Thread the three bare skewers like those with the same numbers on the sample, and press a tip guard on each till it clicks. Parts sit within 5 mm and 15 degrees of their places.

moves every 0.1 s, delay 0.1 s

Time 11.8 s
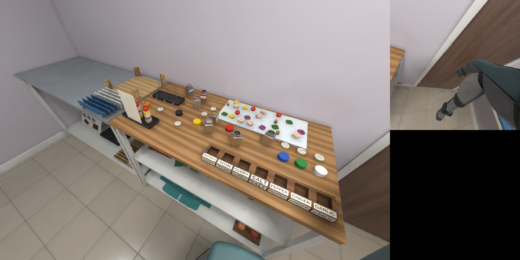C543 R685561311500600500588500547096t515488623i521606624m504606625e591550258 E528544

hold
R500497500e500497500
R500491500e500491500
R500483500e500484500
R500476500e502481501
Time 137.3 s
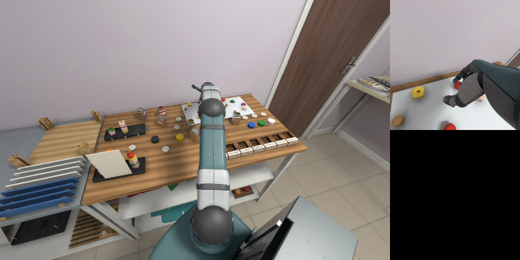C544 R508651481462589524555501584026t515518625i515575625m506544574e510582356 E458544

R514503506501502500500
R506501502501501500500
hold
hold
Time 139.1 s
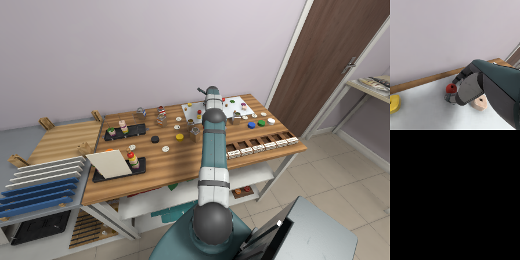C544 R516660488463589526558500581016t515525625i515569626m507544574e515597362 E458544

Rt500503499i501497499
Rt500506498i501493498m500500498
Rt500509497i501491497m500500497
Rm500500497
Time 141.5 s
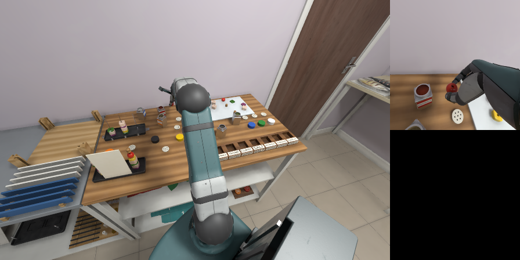C544 R452636450456589512526499597013t515527624i515567625m507545563e492557335 E458544

R451488473499491500500
R451488473500491500500
R451489473500491500500
R452488473500491500500
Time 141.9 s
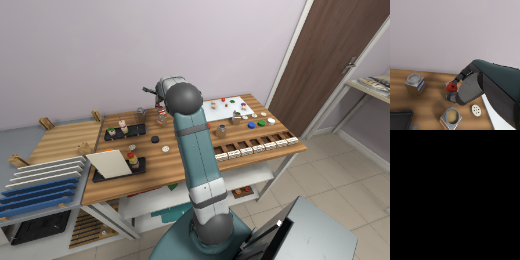C544 R434632440455589507515500599013t515527624i515567625m507545563e487555331 E458544

R452487473500491500500
R451487473500491501500
R451488473500492501500
R453489473500492500500
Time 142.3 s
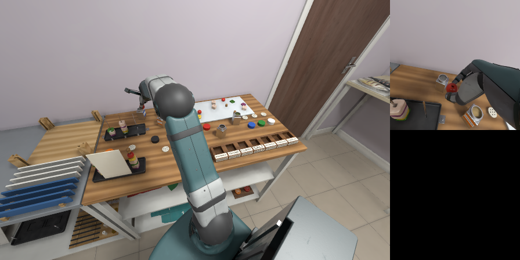C544 R414626429455589501502499600013t515527624i515567625m507545563e482553326 E458544

R457490475500492500500
R461492478500493500500t502509498
R466495482500494500500
R473498485499495500500
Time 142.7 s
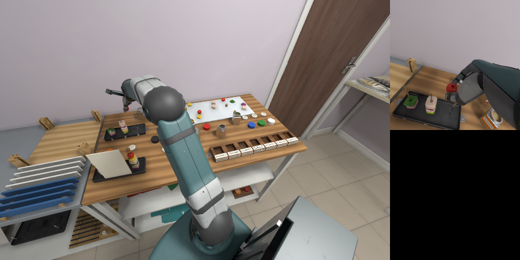C544 R396622418455589496490499600013t515527624i515567625m507545563e477554323 E458544

R481502489
R488505492500498501500
R494504496
R498502499
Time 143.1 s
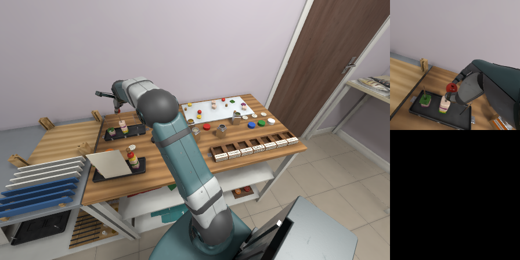C544 R388623413455589493485500599014t516527624i515567625m507545563e473555323 E458544

R499501500
hold
hold
hold
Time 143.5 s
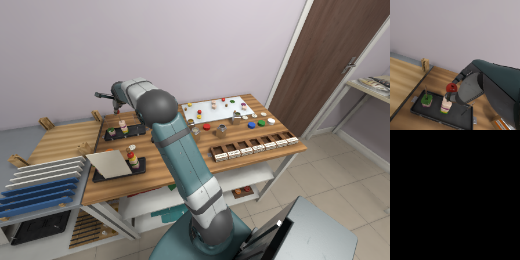C544 R387623413455589493485500599014t516527624i515567625m507545563e473555323 E458544

R500504501
R500509501
R500511501
R500511500
R500515500
